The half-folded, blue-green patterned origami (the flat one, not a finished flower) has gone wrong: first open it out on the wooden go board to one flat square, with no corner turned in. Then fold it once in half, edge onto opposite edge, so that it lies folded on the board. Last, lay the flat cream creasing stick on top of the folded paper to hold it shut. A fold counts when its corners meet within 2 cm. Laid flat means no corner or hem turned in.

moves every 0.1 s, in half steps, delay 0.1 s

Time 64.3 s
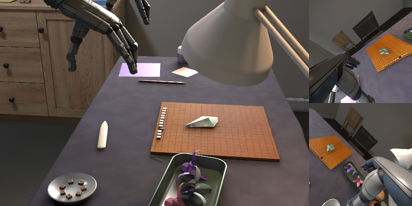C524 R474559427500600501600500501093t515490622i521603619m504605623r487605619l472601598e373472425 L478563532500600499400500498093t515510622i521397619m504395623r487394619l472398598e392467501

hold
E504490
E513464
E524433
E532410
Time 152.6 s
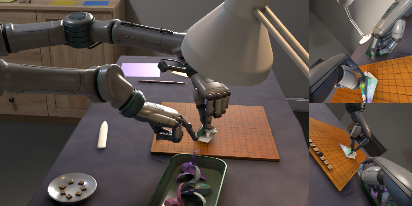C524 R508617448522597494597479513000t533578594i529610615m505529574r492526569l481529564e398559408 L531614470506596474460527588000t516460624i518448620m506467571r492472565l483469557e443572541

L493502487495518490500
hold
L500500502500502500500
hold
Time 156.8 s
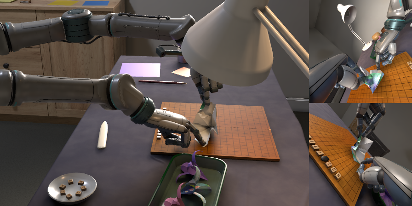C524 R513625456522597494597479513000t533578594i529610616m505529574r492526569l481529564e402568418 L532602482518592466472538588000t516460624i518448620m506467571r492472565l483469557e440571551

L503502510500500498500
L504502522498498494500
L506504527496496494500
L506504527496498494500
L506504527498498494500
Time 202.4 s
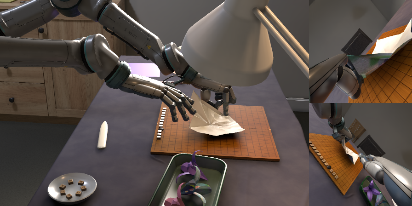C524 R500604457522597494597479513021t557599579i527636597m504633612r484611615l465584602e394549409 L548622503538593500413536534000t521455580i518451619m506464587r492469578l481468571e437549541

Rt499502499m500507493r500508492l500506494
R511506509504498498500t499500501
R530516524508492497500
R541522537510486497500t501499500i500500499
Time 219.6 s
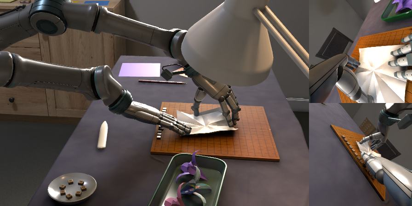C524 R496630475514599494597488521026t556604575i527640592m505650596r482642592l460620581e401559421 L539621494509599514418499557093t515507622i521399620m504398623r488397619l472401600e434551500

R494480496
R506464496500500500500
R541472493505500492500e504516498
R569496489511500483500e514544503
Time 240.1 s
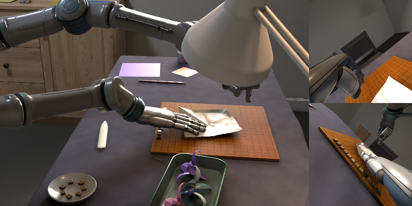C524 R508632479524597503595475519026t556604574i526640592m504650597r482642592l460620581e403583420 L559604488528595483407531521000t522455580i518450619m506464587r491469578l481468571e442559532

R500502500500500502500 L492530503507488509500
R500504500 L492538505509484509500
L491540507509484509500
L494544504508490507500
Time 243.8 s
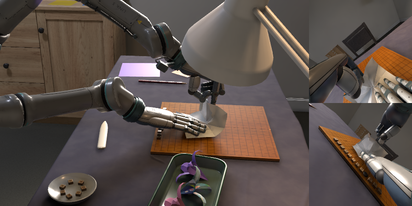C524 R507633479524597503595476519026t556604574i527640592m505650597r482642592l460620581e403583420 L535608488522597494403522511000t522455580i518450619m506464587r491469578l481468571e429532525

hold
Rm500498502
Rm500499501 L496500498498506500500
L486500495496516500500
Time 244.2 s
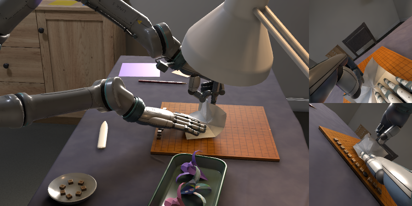C524 R507633479524597503595476519026t556604574i527640592m505650597r482642592l460620581e403583420 L535608488522597494403522511000t522455580i518450619m506464587r491469578l481468571e429533525

Rm500498502 L478502494496524502500
L479504492496526502500e504522577
L481506492496528502500e508536581
L483508493496530502500
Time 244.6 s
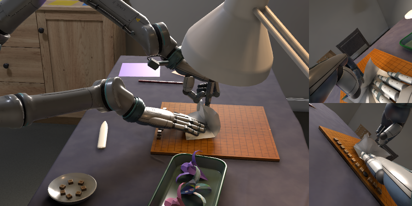C524 R507633479524597503595476519026t556604574i527640592m505650596r482642592l460620581e403583420 L531609486520597488406522527000t522455580i518450619m506464587r491469578l481468571e429534536

Rm499497503 L484508495496528502500
L484510497496528502500
Rm500497503 L484512497498528502500
Rm500498503 L486512499500526502500
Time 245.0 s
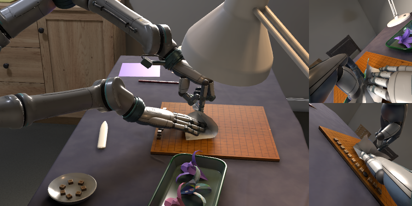C524 R507633479524597503595476519026t556604574i527640592m504649597r482642592l460620581e403583420 L527610484516597482414523546000t522455580i518450619m506464587r491469578l481468571e431544551

L490508499500518500500
L496504500
hold
hold
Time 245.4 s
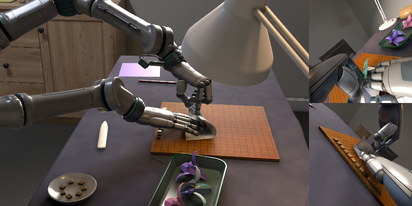C524 R507633479524597503595476519026t556604574i527640592m504650597r482642592l460620581e403583420 L525612484514597481420523555000t522455580i518450619m506464587r491469578l481468571e432551557

hold
L508498501500506502500
L516496505500512502500
L521500508500516500500
R500500500 L521502510500516500500
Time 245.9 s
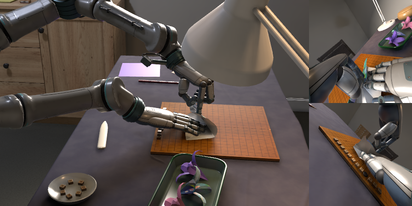C524 R507633479524597503595476519026t556604574i527640592m504650597r482642592l460620581e403583420 L527611485512597480422522559000t522455580i518450619m506464587r491469578l481468571e433555557

R496494498 L513504507500510500500
R490486497500500504500
R480476496497500508500
R472472496497500510500m500501499
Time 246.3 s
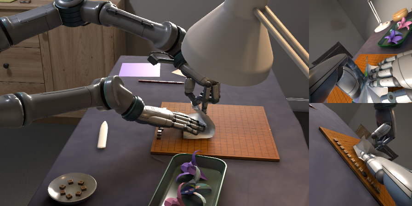C524 R506631478523597503595477519025t556604574i527640592m504648599r482642592l460620581e403582419 L530612486511597479427522565000t522455580i518450619m506464587r491469578l481468571e435560557

R464478497499500510500m500502498
R460486497499500510500m500502498
R470500498497500508500
R484512497498500506500m500501499
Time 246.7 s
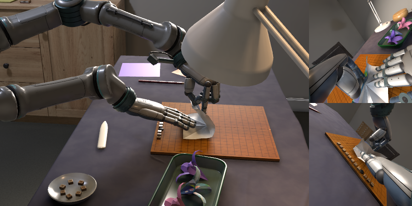C524 R499627478517599502597483519026t556604574i527640592m504650597r482642592l460620581e402578414 L530611486511597479427522565000t522455580i518450619m506464587r491469578l481468571e435559557

R494516500498500504500m500501499 L500500500
R500512500496500502500
R500510500496500500500
R500510500496502500500
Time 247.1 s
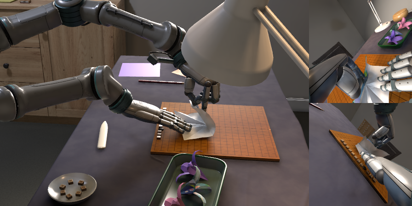C524 R497629477514599500597486519027t556604574i527640592m504650596r482642592l460620581e402578413 L530611486511597479427522565000t522455580i518450619m506464587r491469578l481468571e435559557

hold
R500502500498500500500
R500500500
hold
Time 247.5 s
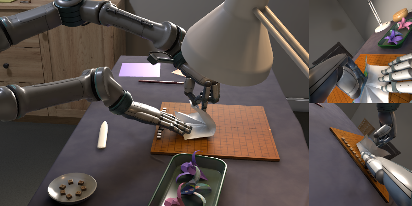C524 R497630477514599498597486519027t556604574i527640592m504651596r482642592l460620581e402578414 L530611486511597479427522565000t522455580i518450619m506464587r491469578l481468571e435559557

hold
L492504499500506500500
Rm501499501 L486506499498512500500
L484508499498514500500
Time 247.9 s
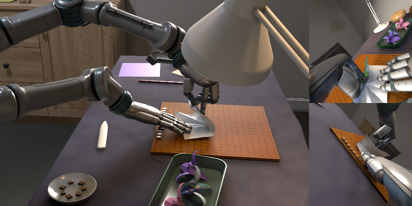C524 R497630477514599497597486519027t556604574i527640592m504651596r482642592l460620581e402578414 L529612486510597479429522567000t522455580i518450619m506464587r491469578l481468571e435560557

Rm500499501 L484510501500514500500
Rm500498502 L486512499500514500500
L488512501500514500500
L488516501500512500500
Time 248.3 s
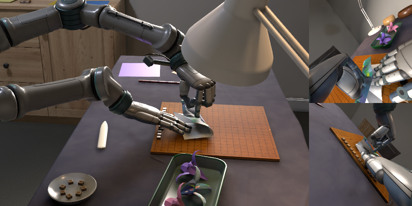C524 R497630477514599498597486519026t556604574i527640592m505650596r482642592l460620581e402578414 L525614485509597477437523574000t522455580i518450619m506464587r491469578l481468571e435563560

L490514499500510502500
L494510500
L500502500
hold
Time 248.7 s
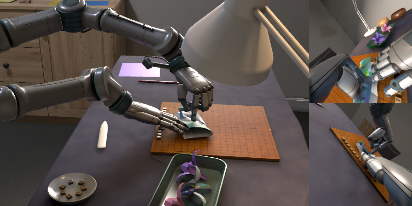C524 R497630477515599497597486519026t556604574i527640592m505650596r482642592l460620581e402578414 L524616486506597477441522577000t522455580i518450619m506464587r491469578l481468571e435565560

Rm500498502
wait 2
L498506500500502500500
L498512502500504500500
R498498500 L498514502500504500500
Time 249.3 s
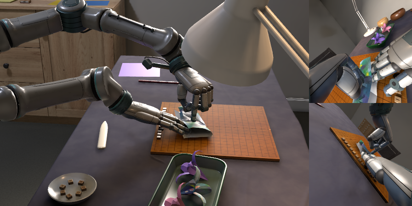C524 R497630477515599497597486519026t556604574i527640592m505650596r482642592l460620581e402578414 L524616486506597477441522578000t522455580i518450619m506464587r491469578l481468571e435565560

R494496498m500499503 L498512502500504500500
R486494497 L498510502
R476494494 L498508502
R471494492m500500499e490494469 Li499500500
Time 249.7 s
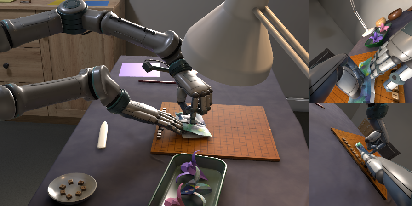C524 R494629477514599498597486519026t556604574i527640592m505649599r482642592l460620581e402577413 L523619486506597477443522579000t522455580i518450619m506464587r491469578l481468571e435567560

R469492489m500502497e490494469
R473482486502500500500e489492467
R481468482504500500500
R503462482506498502500
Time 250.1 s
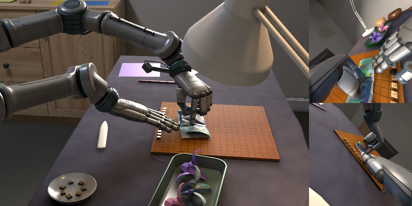C524 R488626474515599498597485519026t556604574i527640592m505650596r482642592l460620581e400575406 L523619486506597477443522579000t522455580i518450619m506464587r491469578l481468571e435567561

R521462486
R521476492502500502500
hold
hold
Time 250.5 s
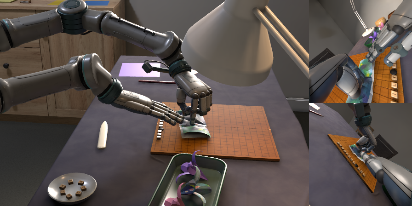C524 R491620472514599501597486519027t556604574i527640592m505651596r482642592l460620581e399572404 L523620486506597477443522579000t522455580i518450619m506464587r491469578l481468571e435567561

hold
R528506498498500500500
R554514496496500498500e517522541
R550524500496500498500
R534530501496502498500
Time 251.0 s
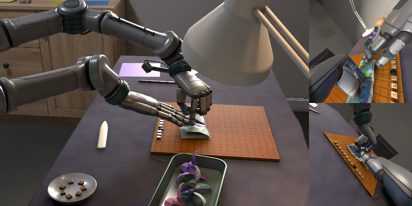C524 R497621471514599500597487520027t556604574i527640592m505651596r482642592l460620581e401574409 L523619486506597477443522579000t522455580i518450619m506464587r491469578l481468571e435566561

R516526501
R506524500
R502518498
R500512500
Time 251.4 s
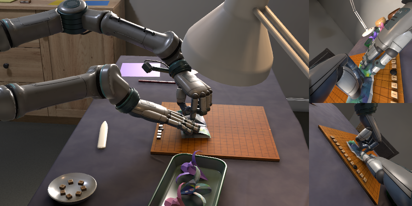C524 R501627471514599498597486519027t556604574i527640592m505651596r482642592l460620581e402577413 L523619486506597477443522579000t522455580i518450619m506464587r491469578l481468571e435566561

R500506502
R500504502
R500502500
hold
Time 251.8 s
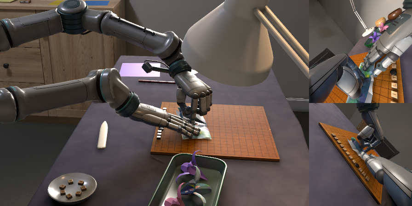C524 R501629471515599498597486519027t556604574i527640592m505651596r482642592l460620581e402578414 L523619486506597477443522579000t522455580i518450619m506464587r491469578l481468571e435566561

hold
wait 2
L502486502500498500500
L503472508500496500500
R500500500 L504468526500492500500e489494517
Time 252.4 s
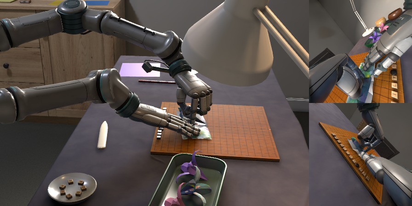C524 R502629471515599498597486519027t556604574i527640592m505651596r482642592l460620581e402578414 L523618486506597477443522579000t522455580i518450619m506464587r491469578l481468571e435566561

L505472543500488500500
L508488551500484500500
L508502551500484500500
L503518534500490500500
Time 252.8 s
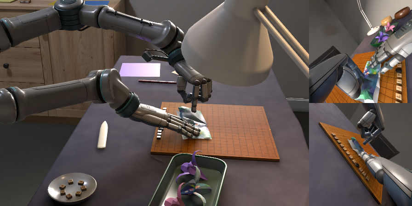C524 R501629471515599498597486519027t556604574i527640592m505651596r482642592l460620581e402578414 L524613494508597477436522574000t522455580i518450619m506464587r491469578l481468571e432565565

L501526514
L500524504
L500516500
L500510500
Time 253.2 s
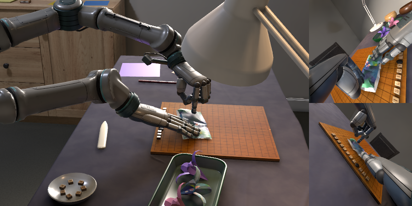C524 R502629471515599498597486519027t556604574i527640592m505651596r482642592l460620581e402578414 L525617499509597478433522571000t522455580i518450619m506464587r491469578l481468571e431566568

L500508500
L500506500
hold
hold
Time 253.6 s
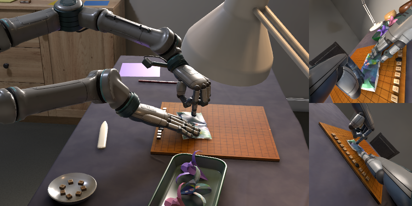C524 R502629471515599498597486519027t556604574i527640592m505651596r482642592l460620581e402578414 L525619499509597478433523571000t522455580i518450619m506464587r491469578l481468571e431566568

hold
hold
R500490500 L500490500
R500476500 L500476500500498500500
R500454498502498500500 L500454498504492500500
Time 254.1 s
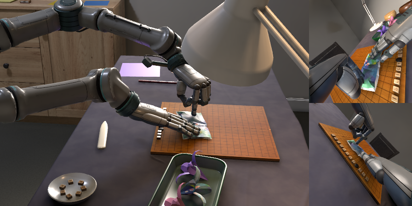C524 R502628471515599498597486519027t556604574i527640592m505651596r482642592l460620581e402578414 L525618499509597478433522571000t522455580i518450619m506464587r491469578l481468571e431566568

R496434494504500502500e499478492 L498438498508484503500
R488420477506504502500e492472473 L490438497508482503500
R477422460508506503500e482466452 L480452496506482502500e481468509
R468432443504510500500e475464440 L478460496506482502500
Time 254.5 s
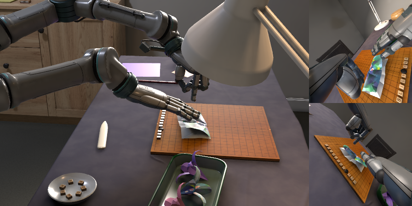C524 R500613468514599501598486517027t556604574i527640592m505651596r482642592l460620581e401573410 L523606499510598483425518564000t522455580i518450619m506464587r491469578l481468571e429559568

R466442429502512500500e469466435 L476460496506480502500
R462448423500514502500e463470435 L467466491506480504500
R460450423500514502500e461472439 L457476487506482504500
R456462424500514502500e457474440 L453482486506482504500
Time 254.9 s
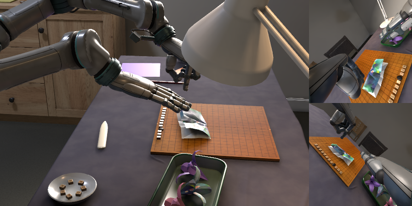C524 R492601453514599501599486508027t556604574i527640592m505651596r482642592l460620581e395566397 L517599498510599488416514553000t522455580i518450619m506464587r491469578l481468571e425552569

R454476426500516502500e454484442 L449484486506480506500
R452482426500516502500e452488444 L432488475508474507500
R450482426500514502500e450488448 L414496465507468507500
R448482424500516502500e448490452 L409502465507464509500
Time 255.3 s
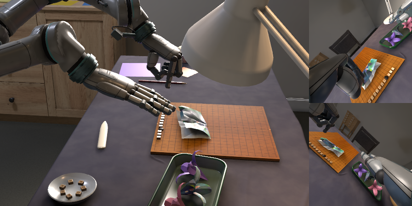C524 R481595437514599500599486497027t556604574i527640592m505651596r482642592l460620581e384561384 L503596493507600494408509538000t522455580i518450619m506464587r491469578l481468571e419543570

R453484432500514502500 L418506471507464509500
R473492460500508502500 L453506484506478506500
R493498485
hold
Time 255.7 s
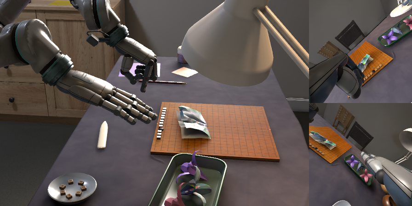C524 R473592425514599499598486489027t556604574i527640592m505651596r482642592l460620581e374560375 L489597489504600499402504518000t522455580i518450619m506464587r491469578l481468571e413532564

hold
R498500500 L498500498500500500500
hold
hold
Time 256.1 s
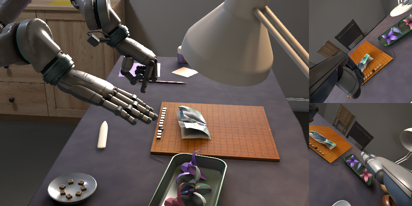C524 R473592426514599499598486489027t556604574i527640592m505651596r482642592l460620581e374559375 L489597489503600499402504518000t522455580i518450619m506464587r491469578l481468571e413532563

hold
Lt499500504i499492502
Lt497510526i498477504
Lt495534540i498460502
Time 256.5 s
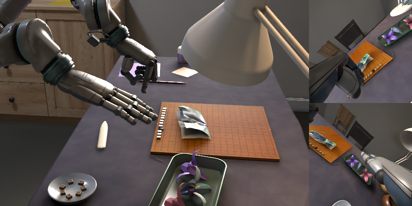C524 R473592426513599499598486489027t556604574i527640592m505651596r482642592l460620581e374559375 L489598489503600499402503518000t521455583i517445621m506464587r491469578l481468571e413531563

Lt494551534i499461498l501500500
Li500470495
Lt499524503l501500500
Lt500511500l501500500
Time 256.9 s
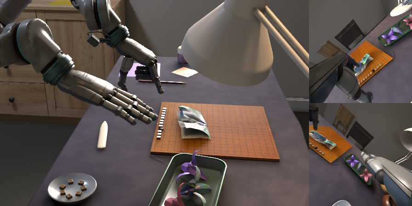C524 R473592426513599499598487489027t556604574i527640592m505651596r482642592l460620581e374559375 L489598489503600499402503518056t515503622i515401620m506464587r492469578l481468571e413532563

hold
L496502500500498500500t500495500i500506502
L479510490500492502500t500488500i500511503
L457516481500486504500i500511503
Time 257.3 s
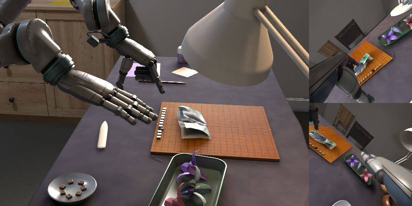C524 R473592426513599499598487489027t556604574i527640592m505651596r482642592l460620581e374559375 L489598489503600499402503517059t515506623i515400620m506464587r492469578l481468571e413531563

L448520474502482504500t500492499i500510498
L448522474502482504500t500492493i500511488e491470463
L450528476500484502500t500490487i501512483e495476465
L450534476500486502500t500491487i501510487e495476461
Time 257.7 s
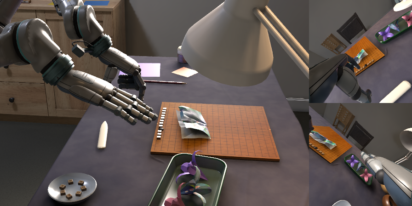C524 R473592426513599499598487489027t556604574i527640592m505651596r482642592l460620581e374559375 L478603484500600500400500504038t516493619i515416615m506464587r492469578l481468571e411525556

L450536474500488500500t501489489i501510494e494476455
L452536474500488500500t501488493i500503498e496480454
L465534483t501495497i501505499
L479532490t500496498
